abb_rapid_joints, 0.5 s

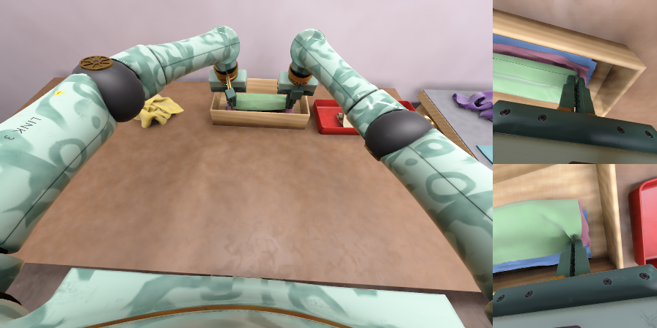R joints 81 5 -52 45 78 -105 -117, 695 -117 64, 22 2 -98, -1 -100 -2, 3. L joints 96 3 -97 37 112 -83 59, 697 87 63, 21 -4 -98, 1 100 -4, 4. Torso joints 260. Base. Camera 169 4 480, 54 3 -84, 6 -100 0
T_ROB_R: MoveAbsJ [80.7,4.7,-52.3,44.6,77.6,-104.8,-116.8], vmax, fine, tool0;
T_ROB_R: g_MoveTo 3.4;
T_ROB_L: MoveAbsJ [96.1,3.2,-97.2,37.2,111.8,-83.3,59.0], vmax, fine, tool0;
T_ROB_L: g_MoveTo 4.3;
Set_torso [259.9];
Set_base [0.0,0.0,0.0];

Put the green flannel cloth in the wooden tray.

T_ROB_R: MoveAbsJ [80.6,3.6,-52.3,41.4,77.7,-104.5,-118.3], vmax, fine, tool0;
T_ROB_R: g_MoveTo 3.6;
T_ROB_L: MoveAbsJ [94.6,1.5,-96.6,33.0,112.9,-84.9,56.7], vmax, fine, tool0;
Set_base [0.0,-0.3,0.0];
